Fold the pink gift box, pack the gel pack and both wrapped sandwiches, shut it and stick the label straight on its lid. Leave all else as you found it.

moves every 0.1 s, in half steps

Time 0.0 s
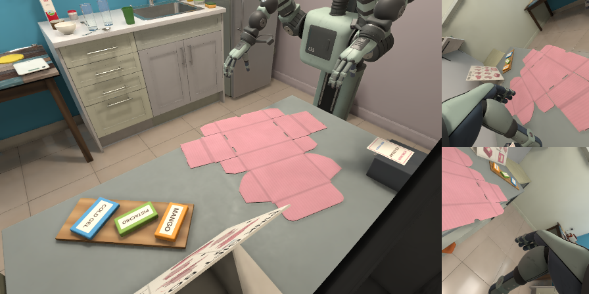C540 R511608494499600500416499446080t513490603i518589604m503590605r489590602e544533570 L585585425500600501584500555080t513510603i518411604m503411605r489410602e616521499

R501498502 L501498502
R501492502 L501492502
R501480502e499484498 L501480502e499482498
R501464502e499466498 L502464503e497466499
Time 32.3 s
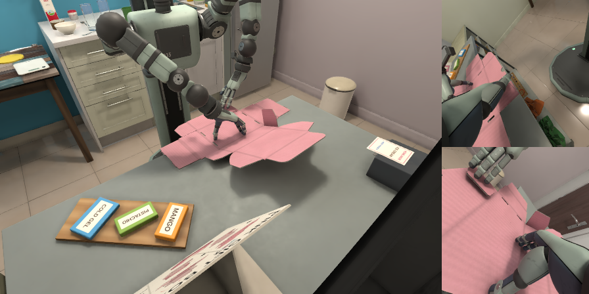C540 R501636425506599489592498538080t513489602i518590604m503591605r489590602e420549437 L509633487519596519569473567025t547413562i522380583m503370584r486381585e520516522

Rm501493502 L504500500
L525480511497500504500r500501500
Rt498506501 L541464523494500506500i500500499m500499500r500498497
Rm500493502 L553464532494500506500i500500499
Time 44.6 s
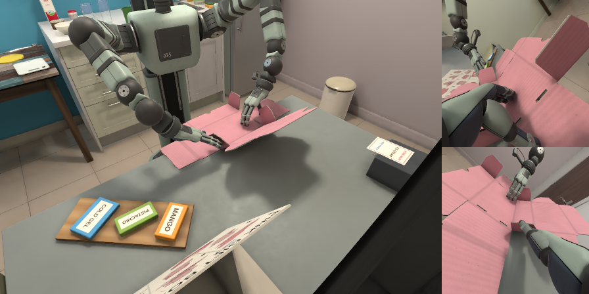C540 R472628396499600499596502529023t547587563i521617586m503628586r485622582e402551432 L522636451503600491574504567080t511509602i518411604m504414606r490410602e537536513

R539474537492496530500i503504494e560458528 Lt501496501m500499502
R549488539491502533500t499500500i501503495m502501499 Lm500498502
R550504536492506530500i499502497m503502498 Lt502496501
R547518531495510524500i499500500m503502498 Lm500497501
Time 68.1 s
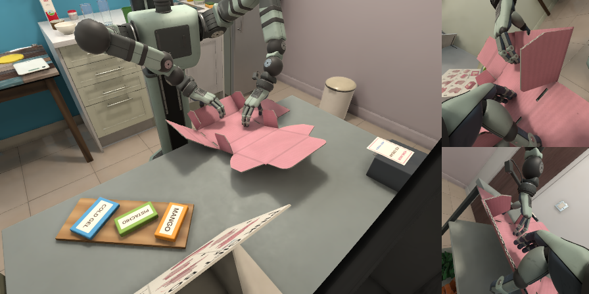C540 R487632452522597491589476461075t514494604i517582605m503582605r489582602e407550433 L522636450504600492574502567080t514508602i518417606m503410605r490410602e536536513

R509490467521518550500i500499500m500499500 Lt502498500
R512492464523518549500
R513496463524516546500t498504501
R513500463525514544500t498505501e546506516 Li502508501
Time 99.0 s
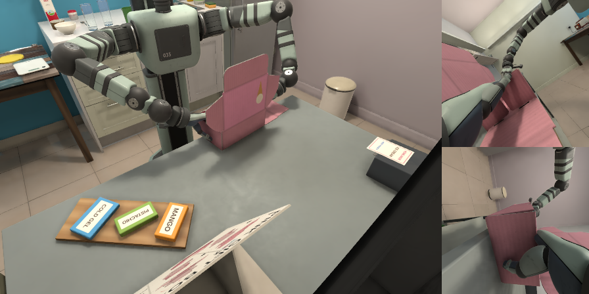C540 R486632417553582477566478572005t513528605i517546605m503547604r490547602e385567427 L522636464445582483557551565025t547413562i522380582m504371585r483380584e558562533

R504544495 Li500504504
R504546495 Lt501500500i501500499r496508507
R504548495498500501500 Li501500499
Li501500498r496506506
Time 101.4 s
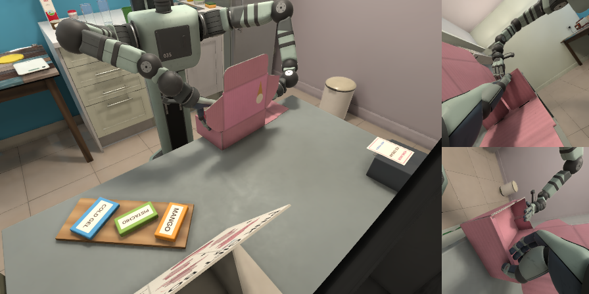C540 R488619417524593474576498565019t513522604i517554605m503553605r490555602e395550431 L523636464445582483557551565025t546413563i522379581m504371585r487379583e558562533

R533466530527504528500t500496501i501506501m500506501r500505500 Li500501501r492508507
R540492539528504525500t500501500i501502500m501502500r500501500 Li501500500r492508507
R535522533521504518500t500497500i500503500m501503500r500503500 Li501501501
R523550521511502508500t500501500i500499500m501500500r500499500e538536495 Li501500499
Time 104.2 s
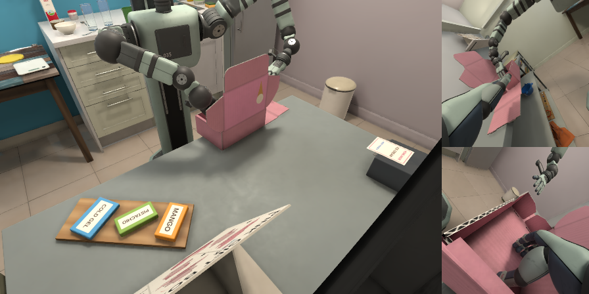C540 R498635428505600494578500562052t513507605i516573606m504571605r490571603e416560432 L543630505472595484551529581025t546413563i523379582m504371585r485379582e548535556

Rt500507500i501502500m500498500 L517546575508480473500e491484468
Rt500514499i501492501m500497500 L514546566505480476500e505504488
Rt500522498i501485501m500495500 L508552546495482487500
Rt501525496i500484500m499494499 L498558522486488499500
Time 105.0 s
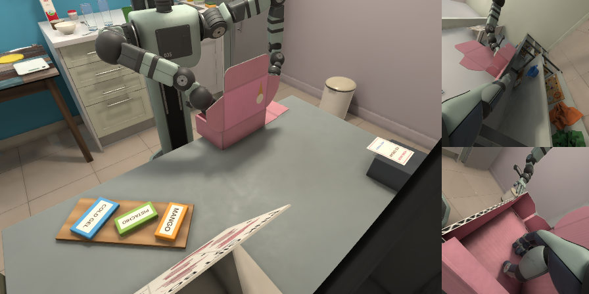C540 R499635429506600495578498562030t513526602i517571605m503565605r490571603e416560432 L546654518486593466535537586025t546413563i523379582m504371585r485379582e556555566

Rt499489502i501495500m500503500 L495518496492498502500
Rt499488502i501497500m500503500 L496506497
Rt499486502
Ri500498500
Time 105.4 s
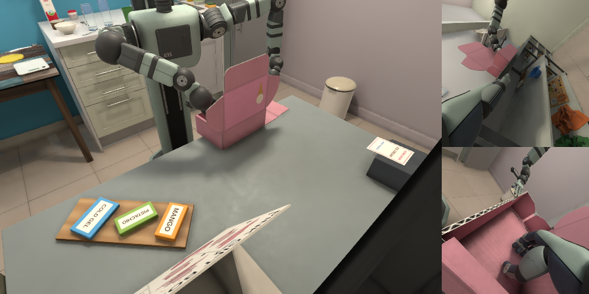C540 R499636429506600495578498562032t514525602i517571605m503569605r490571603e416561432 L546656518485591462533541585025t546413563i523379582m504371585r485379582e557559569

Rt499485502m500501500
hold
Rt499486502
Ri501498501 L496498497
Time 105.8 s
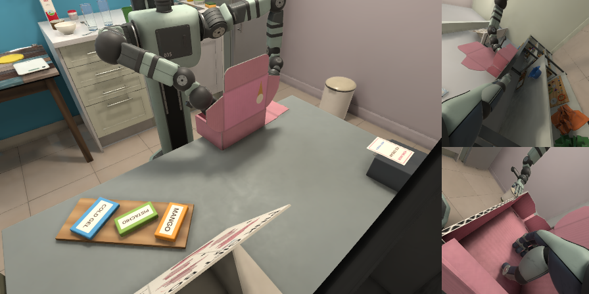C540 R499635429506600495578498562036t514522602i517572605m503570605r490571603e416560432 L545656518485591462533541585025t546413563i523379582m504371585r485379582e557559569

hold
Rt499488502 L497498499
Rm500501500
Ri500498500
L498500497
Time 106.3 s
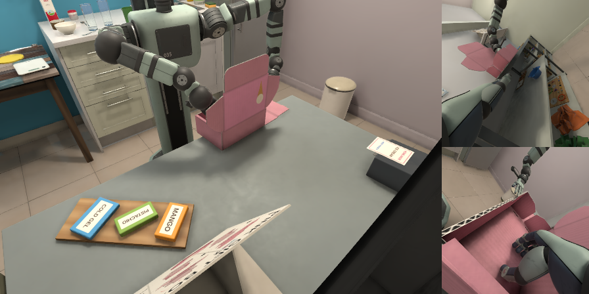C540 R499635428506600495578499562040t514518603i517572605m503570605r490571603e416560432 L545656518485591462533541585025t546413563i523379582m504371585r485379582e557559569

L492500491
L485500481
L478498469
L473498460
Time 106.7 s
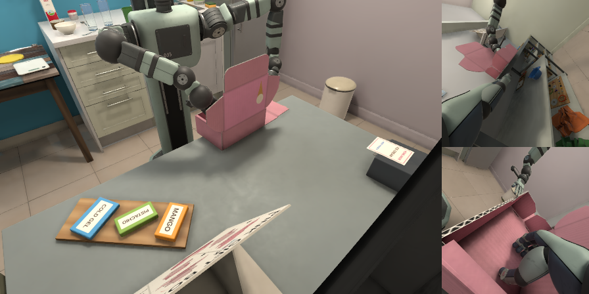C540 R499635428505600494578500562045t513513604i517572605m503570605r490571603e416560432 L542656514485591462533540585025t546413563i523379582m504371585r485379582e557559568

L472496458
L474488462
L483472470498504501500
L488458475497508502500
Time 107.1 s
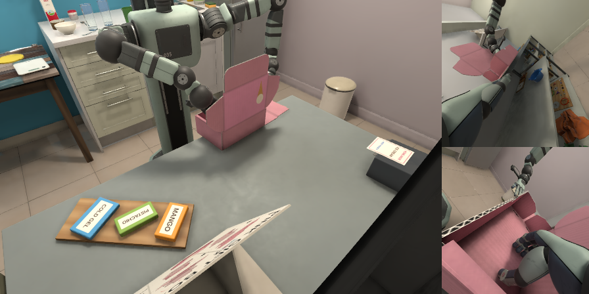C540 R499635428505600494578500562047t513512604i517572605m503570605r490571603e416560432 L537653506485591462534541584025t546413563i523379582m504371585r485379582e557557565

L489446476498512501500e487454482
L484440472500514500500r500499499
L475442464500516500500
L468450456498518501500
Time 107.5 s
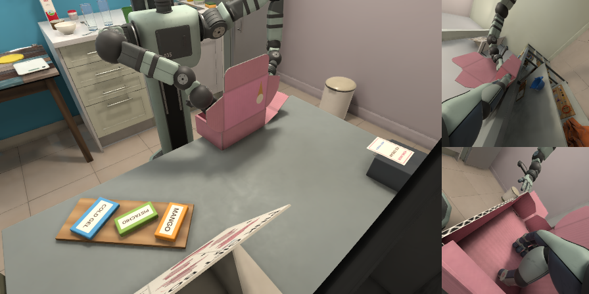C540 R499635428505600494578500562047t513512604i517572605m503570605r490571603e416560432 L533640500481591463543542580025t546413563i523379582m504371585r485379583e554546560

L465462451498520501500r500498498
L464474449500520500500
L465488451500518500500r501498497
L469496458500516500500r501501500
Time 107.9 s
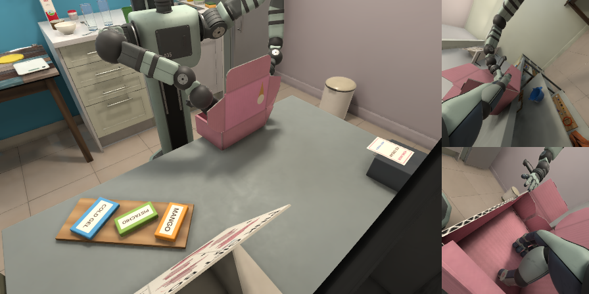C540 R499635428505600494578500562047t513512604i517572605m503570605r490571603e416560432 L526634490475590465554543572026t546413563i523379582m505369583r485377581e553542553

L481502470502512499500r501502502
L493508488503504498500m498502503r501503503
L511514515503492498500m498503503r501501501
L527520540506482499500m497503504r501504503
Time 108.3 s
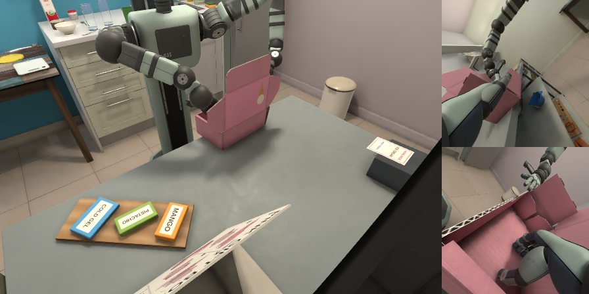C540 R499635428505600494578500562047t513512604i517572605m503570605r490571603e416560432 L524634487473590464556544570026t546413563i523379582m505369583r485376580e554544552

L542524559508478498500r501502501
L552520567509480495500m497504504r502504503
L558506566510486494500m498502502r501498495
L562492561510494494500m500500499r500497496e486470496
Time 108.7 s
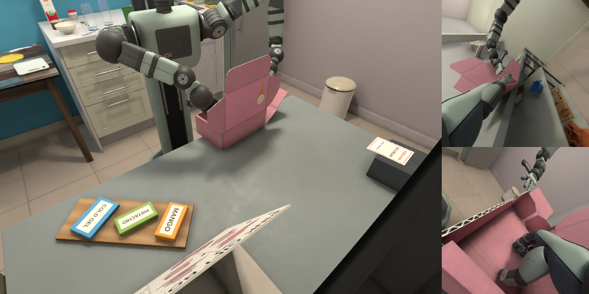C540 R499635428505600494578500562047t513512604i517572605m503570605r490571603e416560432 L535637501480592466546540579024t546413563i523379582m502373588r486381585e552542559

L566482552512500493500m501498498r499498497e486468478
L568476535514506492500r499499499e485472469
L569470505513510490500e489480472
L565470477511512491500
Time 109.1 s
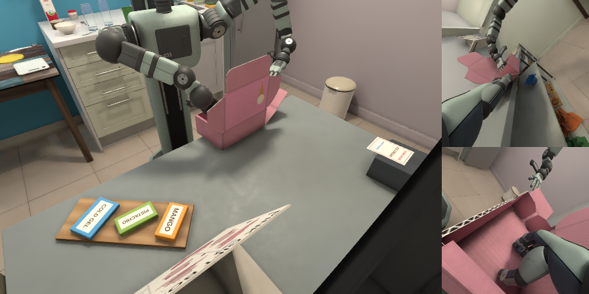C540 R499635428505600494578500562047t513512604i517572605m503570605r490571603e416560432 L551632509484595475551530580025t546413563i523379582m503371586r485378582e549536553

L565470457510514494500
L559472451510514494500
L545478458508510493500
L525486472504506495500
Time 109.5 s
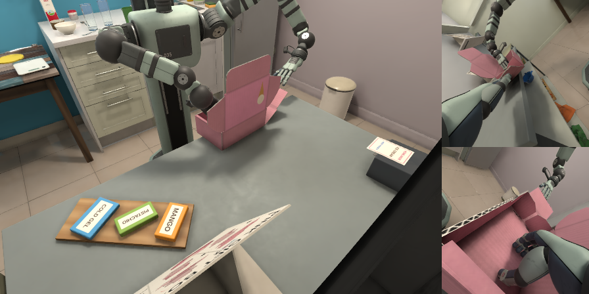C540 R499635428505600494578500562047t513512604i517572605m503570605r490571603e416560432 L564627500487598483560521577025t546413563i523379582m503371586r485378582e550536549

L511492487
hold
hold
hold
Lt505503502i499502503m500501501
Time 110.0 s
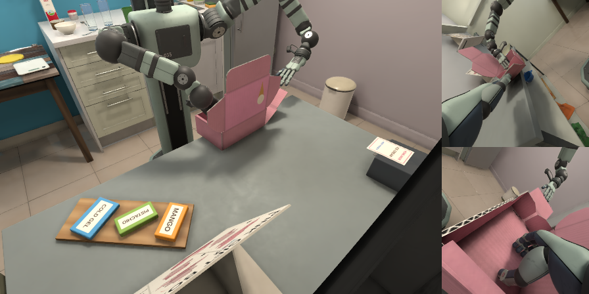C540 R499635428505600494578500562047t513512604i517572605m503570605r490571603e416560432 L565626499487598484561521576025t546413563i523379582m503371586r485378582e550537549

Lt518520512i498510510m500507507r501503503
Lt516545528i496520517m500517513r502510509
Lt494568538i496527519m500527516r503517514
Lt457578531m500529513r503521514
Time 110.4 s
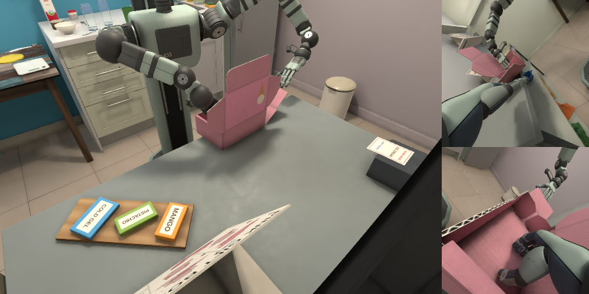C540 R499635428505600494578500562047t513512604i517572605m503570605r490571603e416560432 L565626499487598484561521576045t563450587i519397597m503387598r487387590e550537549

Lt454558517i498514507m500521507r503520512
Lm500513503r502516507
Lt487515497
Lt491505498i500503501m500505500r500506501
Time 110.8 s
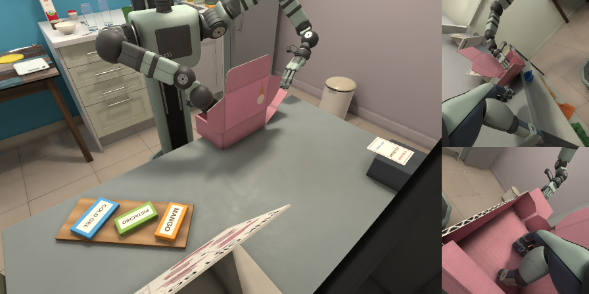C540 R499635428505600494578500562047t513512604i517572605m503570605r490571603e416560432 L565626499487598484561521576080t519507605i517411604m503409605r490409602e550537549

L493500492t494502499i500502501
L486500483t496498500i500501500m500501500
L475500468503500498500i500502501m500502500r500503500
L464498456m500502500
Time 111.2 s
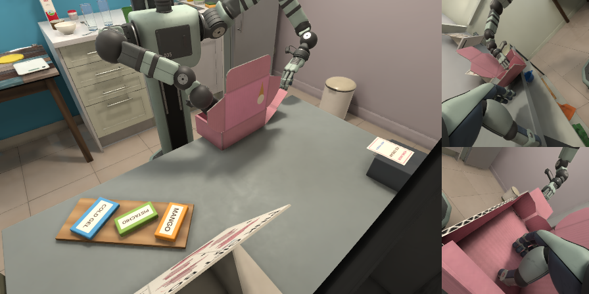C540 R499635428505600494578500562047t513512604i517572605m503570605r490571603e416560432 L563626496487598484561520576080t513508604i517414605m504412605r490412602e549535546

L458494450500500500500
L457488453495502503500
L458482457486502512500
L459478459477504520500
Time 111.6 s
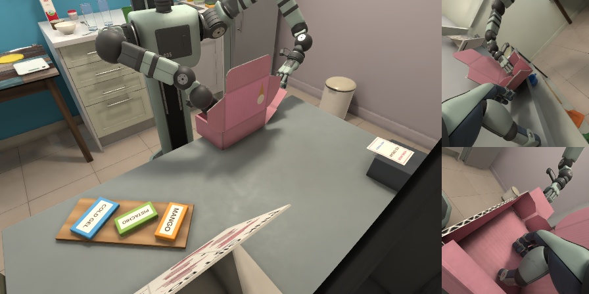C540 R499635428505600494578500562047t513512604i517573605m503570605r490571603e416560432 L553623485484597480561525575080t513507604i517415605m504414605r490414602e547534542

L460476461472504523500
L460478461470504524500
L457482460473504525500
L454488459473504525500
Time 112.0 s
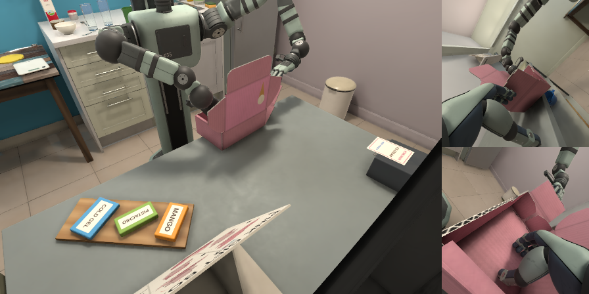C540 R499635428505600494578500562047t513512604i517572605m503570605r490571603e416560432 L544618476466586461556551565079t513507604i517415605m504414605r490414602e553543547

L453492458473504522500
L455494457477504520500t500499501i500499500m500501500r500501500
L454498455484504516500i500501500
L452502456490504510500t500498500i500499499r500501500
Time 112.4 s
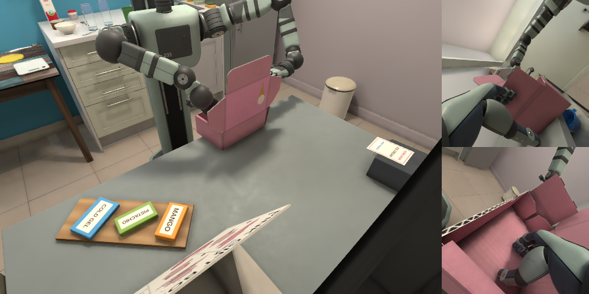C540 R499635428505600494578500562047t513512604i517572605m503570605r490571603e416560432 L533616466452572449549570552079t513506604i518415606m503415605r490415602e557554545

L452506456496504505500t500496500i500502500m500504500r500504500
L453508458500504500500t500496500i500500499m500504500
L460510461504502495500t500496500m500505500r500505500
L465510467508502491500t500496500i500498498m500504500r500504500
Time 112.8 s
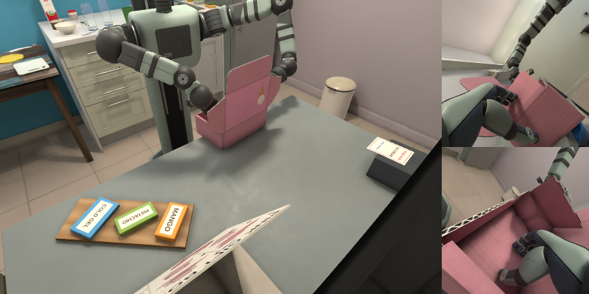C540 R499635428505600494578500562047t513511604i517572605m503570605r490571603e416560432 L524617457450571449549571550068t513502605i517422607m504419605r490419602e556555536

L472510475512502489500t500496500i500500498m500505500r500505500
L478508481514500488500t500496500i501499499m500505500r500505500
L485508486516500484500t500496500i501491498m500505500r500505500
L491506489517504481500t500499500i501493499m500501500r500503500
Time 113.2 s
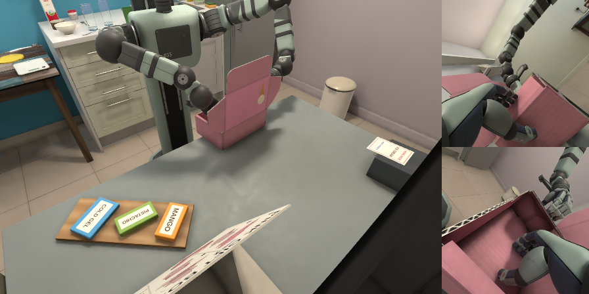C540 R499635428505600494578500562047t513512604i517572605m503570605r490571603e416560432 L520620453457580457556561556062t513497605i518419606m504425605r490425602e552549529

L495506487520506475500t500491500i500503500m500502500
L499508487525508470500t500482499i499514501m500505500
L502514487526506465500t501477498i499514501m500507500
L505522488522502462500t501475495i500514499m500509499r500502500
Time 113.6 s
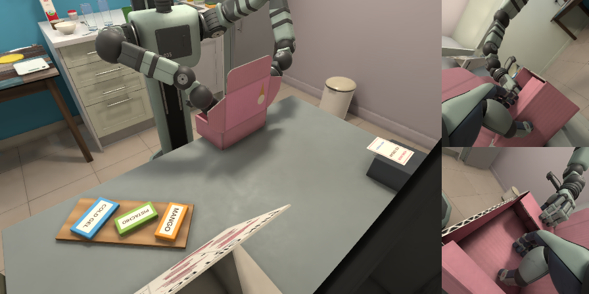C540 R499635428505600494578500562047t513512604i517572605m503570605r490571603e416560432 L520622452474593474570536561046t514486605i517426607m504428605r490426602e544538522

L503524489516500463500t499486497i500507499m500505499
L501526490512498468500t497488497i500509498m500508499r500505500
L503530489508498473500r500507500
L504530491508498477500t498486497i500511498m500510500r500509500
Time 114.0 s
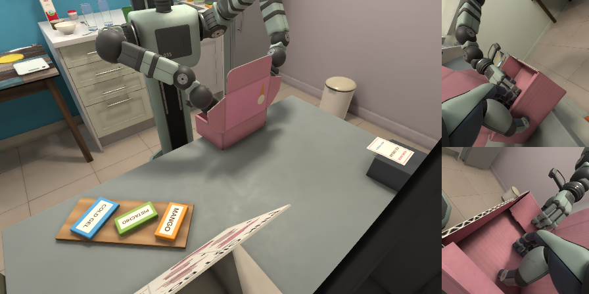C540 R499635429505600494578500562047t512511604i517572605m503570605r490571603e417560432 L522626452496598483575514565031t515478603i518433606m504435604r490429602e533530515

L503528494508498482500t499483495i500510498m500509499r500510500
L502524495507498487500t500482495i500509498m500509499r500508500
L503520496505500493500t500482494i500507498m500507499r500507500
L506520499t501481494m500507499
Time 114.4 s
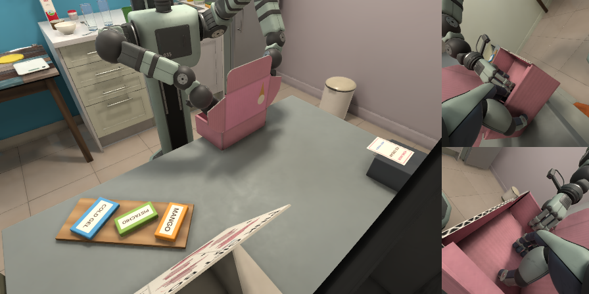C540 R499635429505600494578500562047t512512604i517572605m503570605r490571603e417560432 L523630451509599488576501566019t514474602i518441604m504442604r490441602e528529511

L509520500501498497500t502480493i499509498m500508499
L510520501498498497500t502479492i499510498r500504499
L511518503493500495500t502478492m500509498
L511516503490500494500t502478491i500512497m500510498
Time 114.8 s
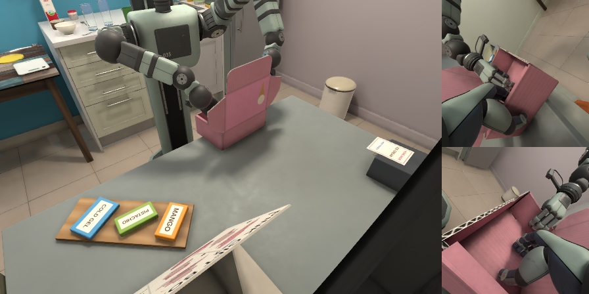C540 R498635428505600494578500562046t512513604i517573605m503570605r490571603e417560432 L523630452511598484576502565019t514472602i517440604m504441605r490442602e529529512

L508514502484500493500
L508512502480500488500
L506510503475500484500e515504514
L505508502469500481500e520508516
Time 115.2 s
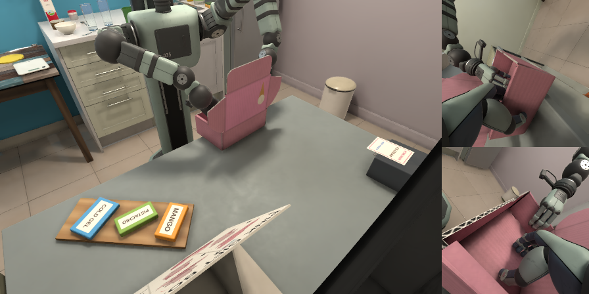C540 R498635428505600494578500562046t512513604i517573605m503570605r490571603e417560432 L524630452519593469577505563017t514470602i518440605m504441606r490443602e530528515

L505506502471500484500
L504506500477500488500i499514497m500511496r500504499
L505506497486500492500
L505504497
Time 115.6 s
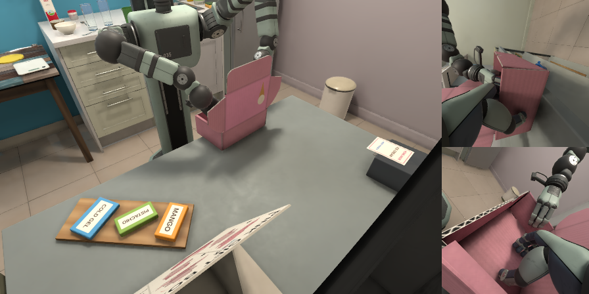C540 R499635428505600494578500562046t512512604i517572605m503570605r490571603e417560432 L524630452526585454579509561017t514470602i518439605m503441606r489443602e533529517

hold
Lt501480491i500517495m500514495
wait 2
L507502496
L507500496
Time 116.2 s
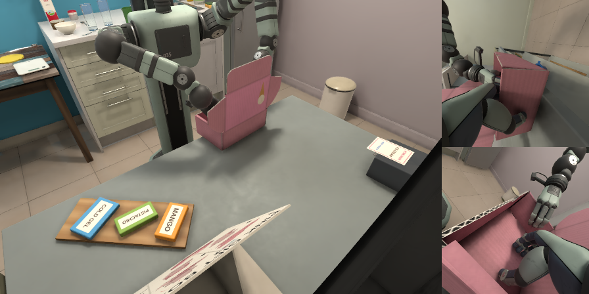C540 R499635428505600494578500562046t512512604i517572605m503570605r490571603e417560432 L524630452526585454579509561016t514470602i518440605m503442606r489444602e533529517

L505496497
L505494497
hold
hold
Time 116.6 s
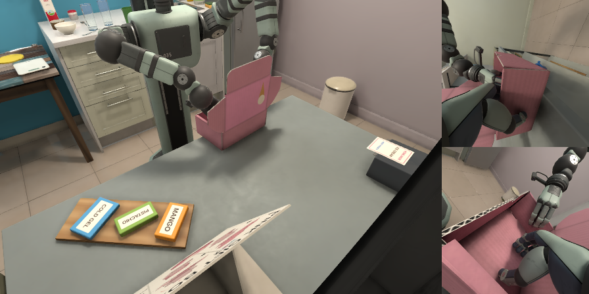C540 R499635428505600494578500562046t513512604i517572605m503570605r490571603e417560432 L524629452526585454579508561016t515470602i519440605m503442606r489444602e533529517

hold
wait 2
L505494497
L505492497
L505490497
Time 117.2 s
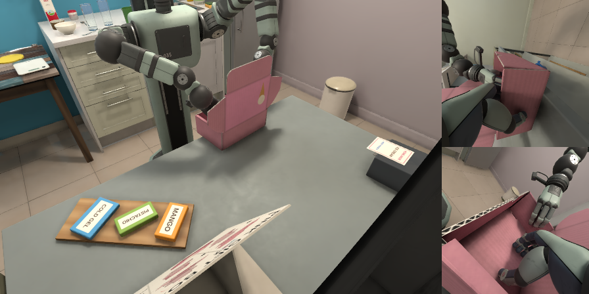C540 R499635428505600494578500562046t513512604i517572605m503570605r490571603e416560432 L524629452527585455579508561016t515470602i519440605m503442606r489444602e533529517

L503490498
hold
hold
Lt499480491m501514494
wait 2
L503494498503498501500t499489496i499508498m500507497r500501500
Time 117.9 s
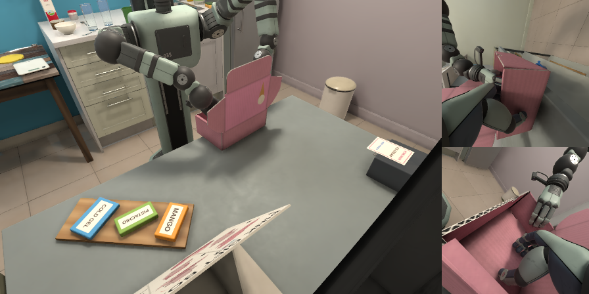C540 R499635428505600494578500562046t513512604i517572605m503570605r490571603e416560432 L524629452527585455579508561016t515470602i519440605m503442606r489444602e533528517

L503496498509496504500t500500499i500501500m499500500r500501500
L505498497517494506500t500501500i500499500r500499500
L504502495525494509500m500499500
L503510494535494513500t500501500i500500499r500499500
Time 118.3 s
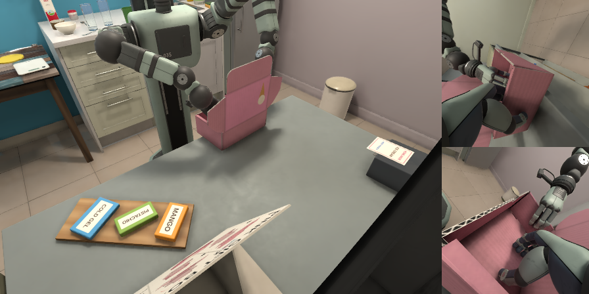C540 R499635428505600494578500562046t512513604i517572605m503570605r490571603e416560432 L524629452523592470576502564020t515471602i519438605m503440606r489442602e528526515

L504516495538496518500i500501500
L505518497536496519500i500501500
L506518499529496516500t498502502i499501501m501503499
L504516500520498512500t499491498i499507499m501507498r500502499
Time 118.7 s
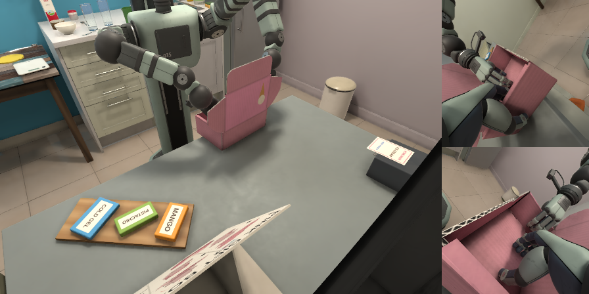C540 R499635428505600494578500562046t512513604i517573605m503570605r490571603e417560432 L524631451513599490576496565022t515473603i519437605m503438606r489440602e527529510

L504514503508500507500t501480492i499514497m501510497r501504499
L506512506503500505500t503475488i499515496m500511497
L506510506502498503500i499515496
L505510504502498503500t503476489
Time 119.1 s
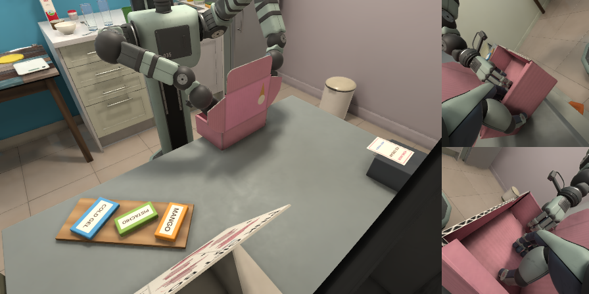C540 R499635428505600494578500562046t512513604i517573605m503570605r490571603e416560432 L524632451509599493576498565019t514471603i518439605m503439605r490441602e529530510

L505510504499498503500m501511497
L505510504497500504500
L506510506496500505500
L504508507488500507500
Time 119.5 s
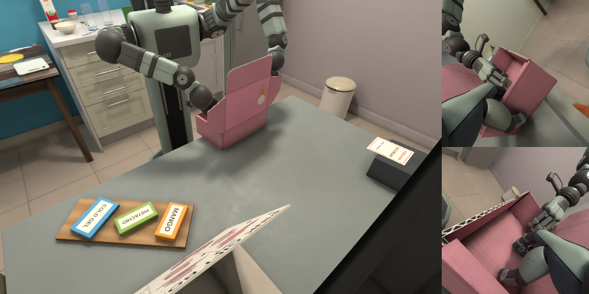C540 R499635428505600494578500562046t512513604i517573605m503570605r490571603e416560432 L524632451506599488576503564019t514471603i518439605m503439605r490441602e531531511

L504508507482502508500
L502506508471504502500
L500502509465504495500t503479490r500505499
L498500508462504485500
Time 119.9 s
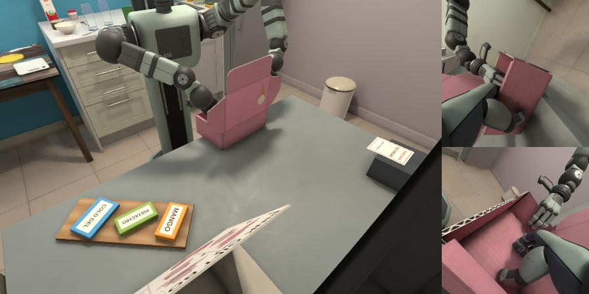C540 R499635428505600494578500562046t513512604i517572605m503570605r490571603e416560432 L525632452507594466579516560014t514467601i518440605m503440606r490441602e537533516

L496496505459502480500t503481491i500517495m500513496r500506499
L496494505467502482500
L497494502478502489500
L496494500488502495500t502480491i499515496m501510497r500505499
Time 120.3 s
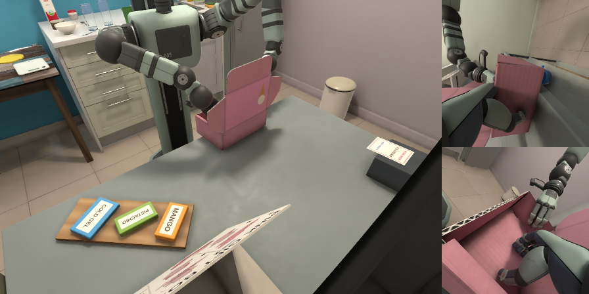C540 R499635428505600494578500562046t513512604i517572605m503570605r490571603e416560432 L525631452516584448581518555011t515467602i519442605m503443605r490444602e539535519

hold
hold
L497496502496500500500
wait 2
L497496499502500508500
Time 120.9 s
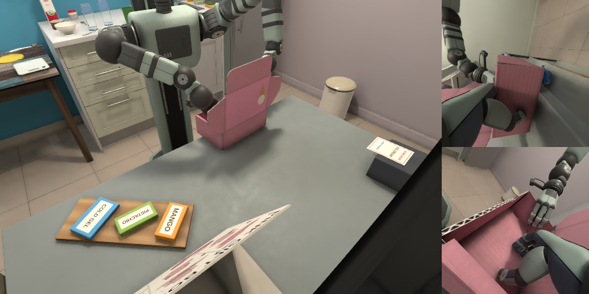C540 R499635428505600494578500562046t513512604i517572605m503570605r490571603e416560432 L525631452517584448582518555011t515467602i519443605m504444606r489444602e540535519

L499494498511500515500
L501490497517502522500
L501490497519502526500t502478489i499516495m500511496r500505499
L501490497514500520500
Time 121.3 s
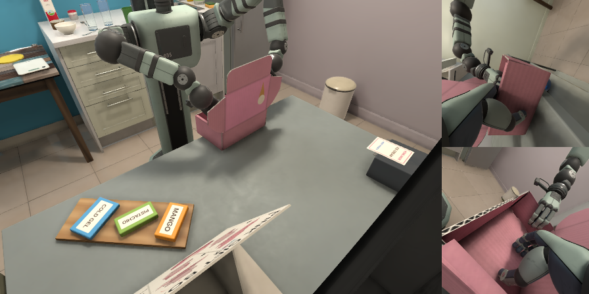C540 R499635428505600494578500562046t513512604i517572605m503570605r490571603e416560432 L525631452503591459579523557010t515467602i519444605m503444606r489445602e540535519

L499492498508500509500t502476488
L499492498502500503500
hold
hold
